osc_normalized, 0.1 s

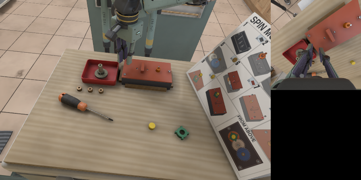R 565 63 115, 1 0 -100, 50 87 0, 19. Base. Camera 1032 135 516, -63 -3 -78, -14 99 7

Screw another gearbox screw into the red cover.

[-0.038, -0.004, -0.003, -0.008, 0.009, 0.348, 0.69, 0.000, 0.000, 0.000]
